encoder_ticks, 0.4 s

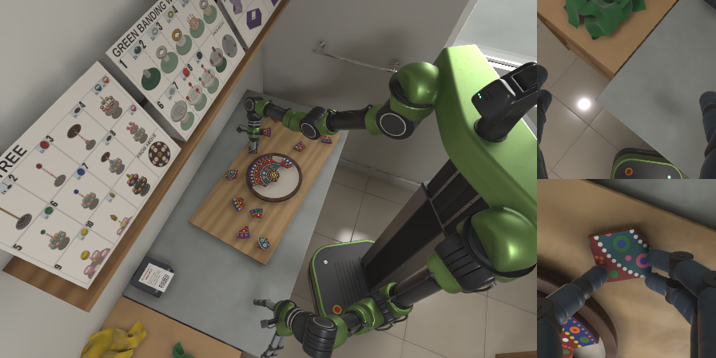R joints 49 42 35 32 -101 54, 495 -608 41, 0 0 -100, -24 -97 0, 32, tips 0 -25 146, 12 25 147, -12 24 147. L joints 15 12 125 48 -105 92, 575 259 316, 57 4 -82, 7 -100 0, 126, tips 0 75 145, 12 -74 147, -12 -74 147. Torso joints 692. Base. Camera 579 374 1357, -8 -51 -86, -99 15 0
2604,2524,2446,2412,903,2663,32,0,-25,146,12,25,147,-12,24,147,2224,2181,3475,2591,857,3098,126,0,75,145,12,-74,147,-12,-74,147,692,0,0,2048

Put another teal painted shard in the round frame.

2603,2497,2535,2421,851,2698,17,0,-15,143,12,17,145,-12,15,145,2225,2181,3475,2592,856,3099,126,0,75,145,12,-74,147,-12,-74,147,692,0,0,2048
